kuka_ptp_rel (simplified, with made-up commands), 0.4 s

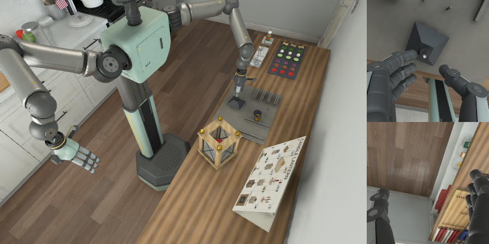R joints 41 138 -50 121 -72 30 67, 201 -593 423, 1 0 -100, 91 41 1, 126, tips 0 -75 145, 23 74 147, 0 74 147, -23 74 147. L joints 93 59 -122 103 -61 -5 -120, 466 362 132, 0 0 -100, 30 -96 0, 37, tips 0 28 145, 23 -26 146, 0 -26 146, -23 -26 147. Torso joints 931. Base. Camera 807 -659 1188, -38 47 -80, 82 56 -6

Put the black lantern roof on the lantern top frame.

R: PTP_REL {A1 0.24, A2 0.24, A3 -0.28, A4 0.07, A5 0.05, A6 0.04, A7 -0.23}
L: PTP_REL {A1 -0.27, A2 1.18, A3 -0.19, A4 0.40, A5 0.24, A6 -0.43, A7 0.12}
L: GRIP(35.9)
